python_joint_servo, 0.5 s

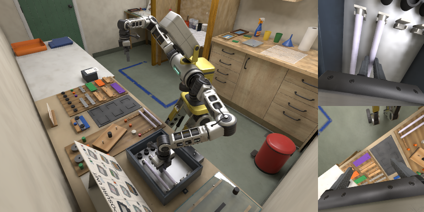R joints 149 45 -125 97 -51 97 -138, 397 -244 343, 0 0 -100, 0 100 0, 110. L joints 109 88 -123 99 -91 75 -58, 359 487 34, 0 0 -100, -93 -37 0, 15. Torso joints 383. Base. Camera 538 978 888, -23 -74 -64, -96 29 1
right.servo_j([2.602, 0.785, -2.181, 1.686, -0.887, 1.702, -2.415])
right.gripper.move(0.110)
left.servo_j([1.896, 1.534, -2.149, 1.720, -1.596, 1.314, -1.008])
left.gripper.move(0.015)
torso.move(0.383)
base.move(0.000, 0.000, 0.000)

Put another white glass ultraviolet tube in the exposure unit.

right.servo_j([2.602, 0.785, -2.182, 1.687, -0.887, 1.700, -2.415])
left.servo_j([1.897, 1.531, -2.144, 1.716, -1.593, 1.320, -1.010])
left.gripper.move(0.032)
base.move(0.000, 0.000, 0.001)
